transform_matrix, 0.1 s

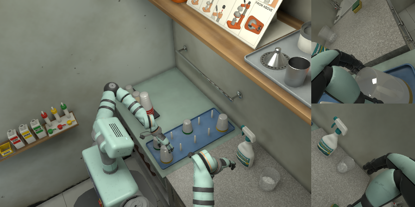R 411 -298 439, 0 0 -100, 100 0 0, 81, tips 13 -10 103, 18 89 104, 3 90 105. L 366 136 107, 0 0 -100, -45 90 0, 59, tips 13 -3 105, 18 -75 105, 3 -75 105. Base. Camera 5 -737 1478, 26 64 -72, 87 -48 -12
right matrix: -0.001 1.000 -0.003 0.411 1.000 0.001 0.003 -0.298 0.003 -0.003 -1.000 0.439; gripper: 0.081; thumb: 0.013 -0.010 0.103; index: 0.018 0.089 0.104; middle: 0.003 0.090 0.105
left matrix: -0.895 -0.445 0.000 0.366 -0.445 0.895 -0.002 0.136 0.001 -0.001 -1.000 0.107; gripper: 0.059; thumb: 0.013 -0.003 0.105; index: 0.018 -0.075 0.105; middle: 0.003 -0.075 0.105
base: 0.000 0.000 0.000

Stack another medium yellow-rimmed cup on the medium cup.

left matrix: -0.895 -0.446 0.002 0.366 -0.446 0.895 -0.001 0.136 -0.001 -0.002 -1.000 0.097; gripper: 0.038; thumb: 0.013 -0.009 0.105; index: 0.018 -0.069 0.105; middle: 0.003 -0.069 0.105
